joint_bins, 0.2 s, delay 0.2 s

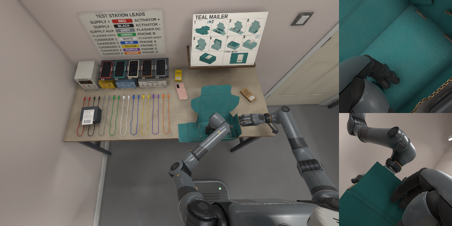R joints 29 30 -12 56 117 -89 -99, 550 -158 916, 1 72 -70, -2 70 72, 47, tips 17 14 124, 26 78 125, 6 79 125, -15 79 121. L joints 31 18 -47 88 36 -94 48, 481 37 866, -61 3 -79, -79 7 61, 68, tips 18 -9 124, 28 -91 126, 6 -95 124, -17 -92 121. Torso joints 770. Base. Camera 191 300 1940, 41 2 -91, -2 -100 -3

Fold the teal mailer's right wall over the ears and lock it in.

126 124 129 134 130 131 131 126 128 128 128 128 128 128 128 128 128 128 128 128 128 128 128 128 128 128 128 179 128 128 128 128 128 128 128 128 128 128 128 128 128 128 128 128
